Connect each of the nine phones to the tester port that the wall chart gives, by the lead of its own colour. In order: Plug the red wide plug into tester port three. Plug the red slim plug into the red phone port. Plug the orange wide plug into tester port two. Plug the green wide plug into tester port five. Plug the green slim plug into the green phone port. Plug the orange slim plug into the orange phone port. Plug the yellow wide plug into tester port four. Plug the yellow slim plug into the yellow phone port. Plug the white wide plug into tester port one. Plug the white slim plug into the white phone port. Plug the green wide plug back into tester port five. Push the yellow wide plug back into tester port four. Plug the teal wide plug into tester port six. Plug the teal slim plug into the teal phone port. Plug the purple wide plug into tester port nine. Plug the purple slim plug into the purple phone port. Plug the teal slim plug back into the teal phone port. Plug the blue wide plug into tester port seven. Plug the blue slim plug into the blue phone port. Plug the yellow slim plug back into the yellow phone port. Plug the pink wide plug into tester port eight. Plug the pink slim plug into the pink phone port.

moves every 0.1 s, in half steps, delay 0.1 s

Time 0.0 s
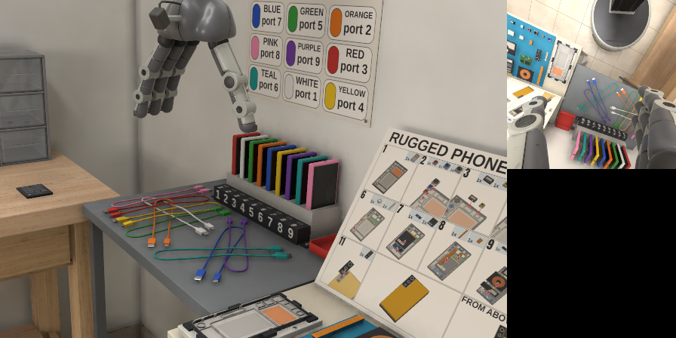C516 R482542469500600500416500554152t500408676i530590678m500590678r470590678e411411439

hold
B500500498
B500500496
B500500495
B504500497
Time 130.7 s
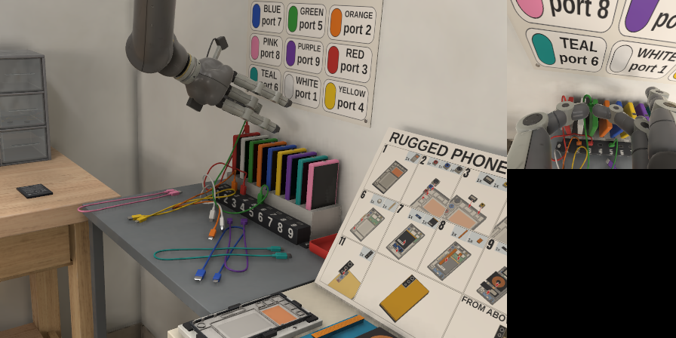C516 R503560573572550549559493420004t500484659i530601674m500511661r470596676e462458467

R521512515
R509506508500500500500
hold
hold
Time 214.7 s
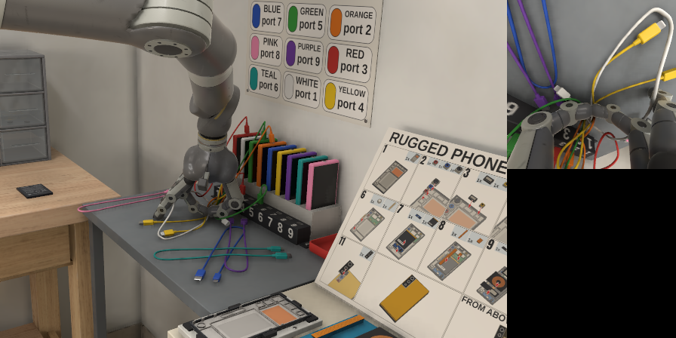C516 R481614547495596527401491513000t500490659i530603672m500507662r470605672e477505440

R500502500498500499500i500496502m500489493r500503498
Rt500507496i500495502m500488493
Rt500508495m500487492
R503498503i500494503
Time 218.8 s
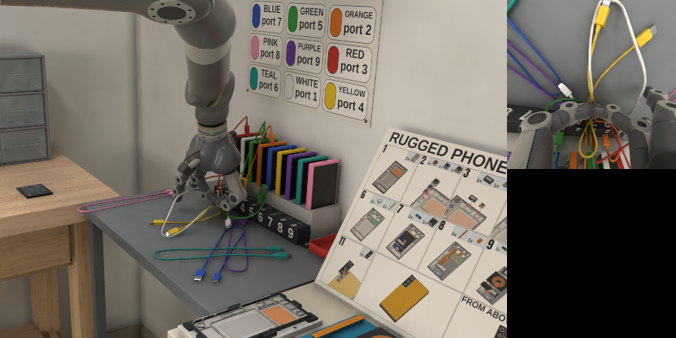C516 R487608546507596528423487563000t500490659i530595676m500507662r470603673e477493441

R500496506500522500500
R499498502499514502500i500499500
R500498500
R500498500500502500500t500506497m500490494
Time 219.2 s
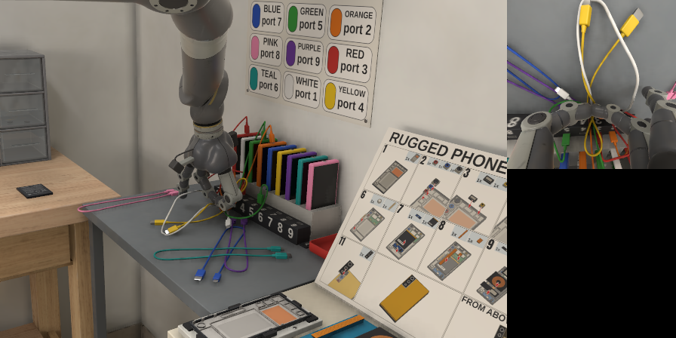C516 R487608547511596527435486575000t500490659i530595676m500507662r470608670e477490444

Rt500504498i500502500m500492496
R500500500i500504498r500502498
Ri500505498r500503498
Ri500505498
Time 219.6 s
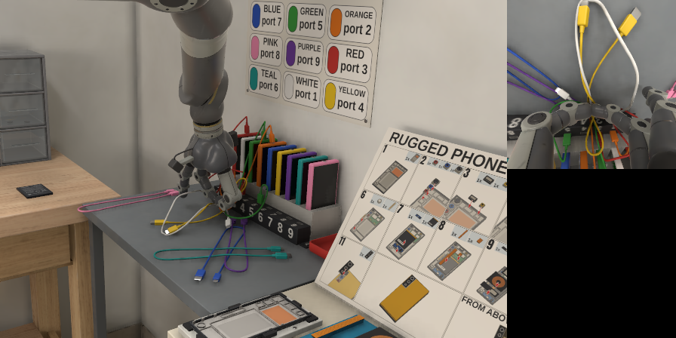C516 R487607547511596527436486576000t500490659i530596676m500507662r470608670e476490444

Ri500504498r500505497
hold
Ri500501499
hold
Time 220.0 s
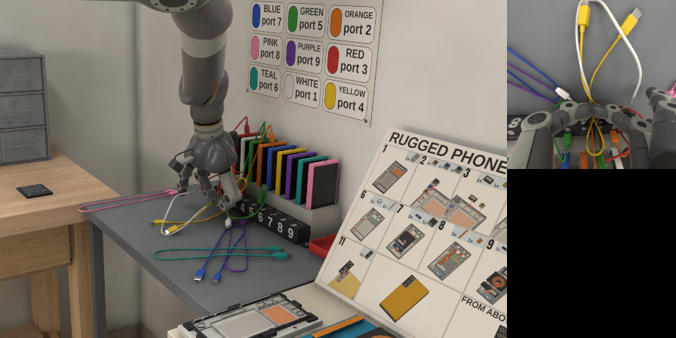C516 R487607547511596527436486576000t500490659i530601673m500507662r470610669e476490444

hold
R500490500i500501500
R500478503e499492492
R502474504e498488496
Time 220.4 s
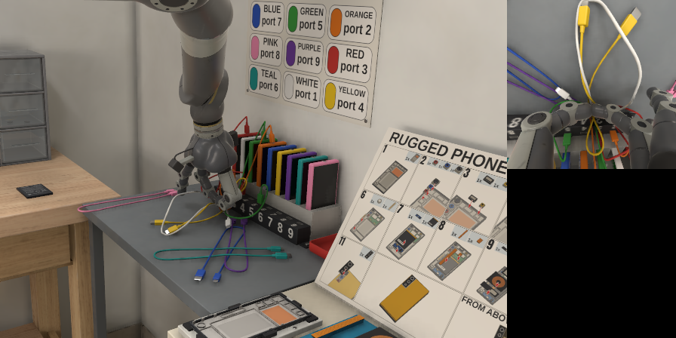C516 R487607547511596527436486576000t500490659i530602673m500507662r470610669e476490444

R502476501e498486499
R502474504t500505497m500492495e498482499
R500480503i500497501m500490494r500501499e499488502
R502488501t500506497i500496502r500499500e500494497
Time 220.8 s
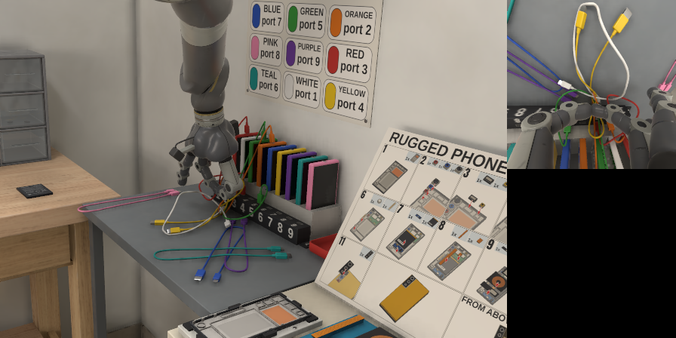C516 R487601548511596527436486576000t500490659i530603673m500507662r470610669e476487443

Rt500503498i500499500m500497496r500502498
R500500500i500508495m500496496r500508494
Rt500505497i500512493m500494495r500512491
Rt500507496i500505497m500489493r500509494
